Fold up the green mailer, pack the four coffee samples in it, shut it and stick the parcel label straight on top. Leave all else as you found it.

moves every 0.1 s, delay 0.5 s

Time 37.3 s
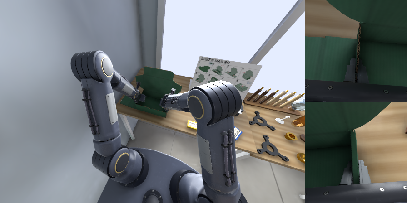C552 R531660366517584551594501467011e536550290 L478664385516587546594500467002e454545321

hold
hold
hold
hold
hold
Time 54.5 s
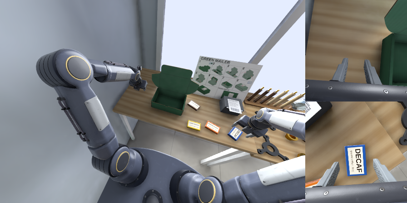C552 R636653311516598513562500421075e595542255 L480638389513590541595500468034e444539308

hold
L499500500
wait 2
R499507499
R498515499501501500500
R498519499
R498518499
R498516499
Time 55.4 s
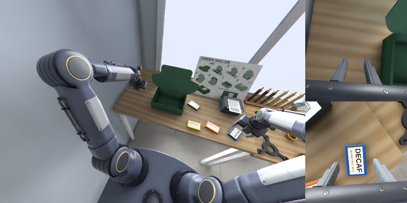C552 R636653311516598513562500421075e595542255 L480638389513590541595500468034e444539308

R499514499500500500478
hold
hold
R499499500
hold
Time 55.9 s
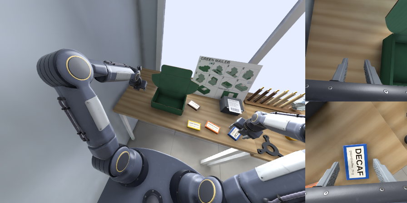C552 R635660311516598513561500421075e597544259 L480638389513590541595500468034e444539308

hold
hold
hold
R500486499
R499471499e494490482
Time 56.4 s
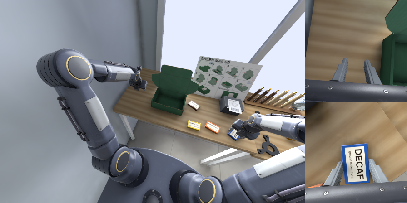C552 R635664311516598513561500421055e598546261 L480638389513590541595500468034e444539308

R496454501
R490447505
R472459516500497500500
R454477526499493500500
R445490532499491500500
R443495533500492500500
R443498533500492500500
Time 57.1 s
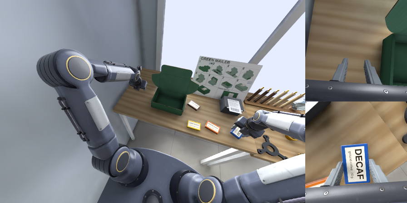C552 R634653311516598513561501421055e595542255 L480638389513590541595500468034e443539308

R442498533500492500500
R443498533501492500500
R442498533501492500500
R444498532500492501500
R442497534500491501500
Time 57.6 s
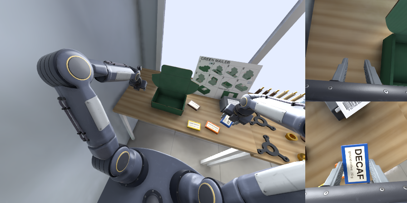C552 R612641325515598514569500428055e588538254 L480638389513590541595500468034e444539308

R443497533500492500500
R442497533501492500500
R444498532501492500500
R443498532500492500500e477517532
R444497532500492501500
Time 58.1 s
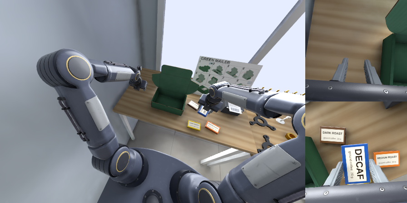C552 R584640341513598516578500438055e580539268 L480638389513590541595500468034e444539308

R444497533501492501500
R444499533501491500500
R446505531500492500500
R463523521500495500500
R482540510
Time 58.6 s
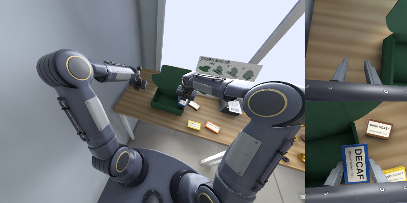C552 R551639362511598518587499452055e568545285 L480638389513590541595500468034e444539308

R495544503501499501500
R500539500
R502532499501500500500
R501523498501500500519
R501512498
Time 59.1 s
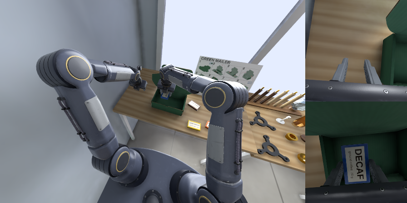C552 R524643378508598519593499464055e552558300 L480638389513590541595500468034e444539308

R501503499
hold
hold
hold
hold
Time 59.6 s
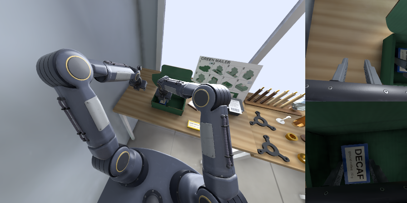C552 R522662379507598520594500465055e549566306 L480638389513590541595500468034e444539308

hold
R502498498
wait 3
R500474499
R501448498500501500500
R505439493500504500500
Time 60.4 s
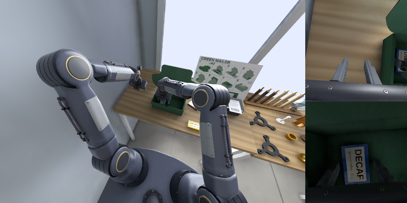C552 R522663379507598520594500465074e549566306 L480638389513590541595500468034e444539308

R512451487500509500500
R523471476500519500500e512476479
R533490466500529500500
R539500460500534500500
R538502459500535500500
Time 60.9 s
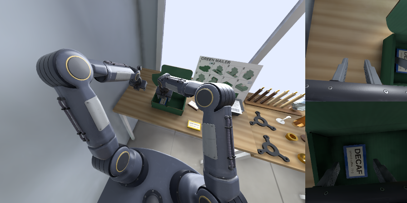C552 R523652378507598520593500464074e550562303 L480638389513590541595500468034e444539308

R540503457499536500500
R540503457499535500500
R539503457500535500500
R537503458500534500500
R537503458500534500500
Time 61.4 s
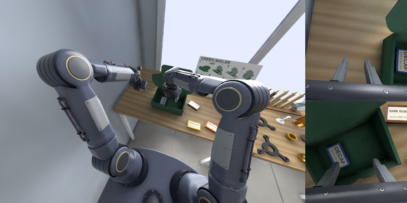C552 R535639365514598516573501431074e556548291 L480638389513590541595500468034e444539308

R537504459499534500500
R532510464499531500500
R527518470500526500500
R516523482500515500500
R507523492
